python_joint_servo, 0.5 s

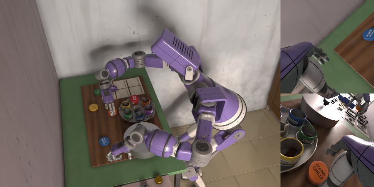R joints 110 40 -72 76 111 -79 -63, 565 -137 54, 0 0 -100, -9 100 0, 89, tips 15 -6 124, 23 97 127, 6 100 125, -10 40 66. L joints 129 71 -89 107 76 -62 30, 559 301 117, 0 0 -100, -99 17 0, 79, tips 15 1 125, 24 -93 126, 6 -94 126, -10 -40 66. Torso joints 327. Base. Camera 572 1262 1396, -10 -74 -67, -98 18 -5
right.servo_j([1.923, 0.704, -1.262, 1.324, 1.937, -1.380, -1.102])
right.gripper.move(0.089)
right.move_thumb(0.015, -0.006, 0.124)
right.move_index(0.023, 0.097, 0.127)
right.move_middle(0.006, 0.100, 0.125)
right.move_ring(-0.010, 0.040, 0.066)
left.servo_j([2.243, 1.244, -1.554, 1.867, 1.331, -1.089, 0.516])
left.gripper.move(0.079)
left.move_thumb(0.015, 0.001, 0.125)
left.move_index(0.024, -0.093, 0.126)
left.move_middle(0.006, -0.094, 0.126)
left.move_ring(-0.010, -0.040, 0.066)
torso.move(0.327)
base.move(0.000, 0.000, 0.000)

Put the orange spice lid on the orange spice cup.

right.servo_j([1.870, 0.716, -1.263, 1.343, 1.914, -1.340, -1.123])
right.gripper.move(0.064)
right.move_thumb(0.015, 0.010, 0.124)
right.move_index(0.023, 0.092, 0.125)
right.move_middle(0.006, 0.084, 0.126)
right.move_ring(-0.010, 0.040, 0.065)
